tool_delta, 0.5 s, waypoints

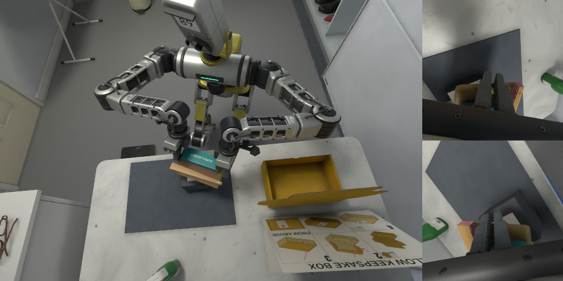R -194 744 263, -21 91 -36, 32 41 85, 7. L -8 745 191, -9 91 -40, -35 -41 -85, 6. Base. Camera 910, -8 91 40, 100 8 0

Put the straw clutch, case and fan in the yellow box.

R457557469499503512501 L531462483499493513502 B500500500
